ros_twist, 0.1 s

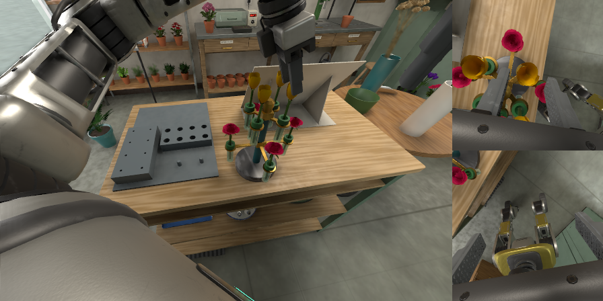R 327 -96 422, 0 0 -100, 0 -100 0, 110. L 470 88 327, 24 -31 -92, -80 -60 0, 43. Base. Head 30 48. Camera 108 39 485, 58 33 -74, 50 -87 0

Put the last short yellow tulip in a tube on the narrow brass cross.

right_twist: {linear: {x: 0.000, y: 0.000, z: 0.000}, angular: {x: 0.00, y: 0.00, z: 0.00}}
right_gripper: {position: 0.110}
left_twist: {linear: {x: -0.023, y: 0.092, z: 0.210}, angular: {x: -0.23, y: -0.24, z: 0.00}}
left_gripper: {position: 0.043}
cmd_vel: {linear: {x: 0.000, y: 0.000}, angular: {z: 0.00}}
head: {pan: 0.00, tilt: 0.00}
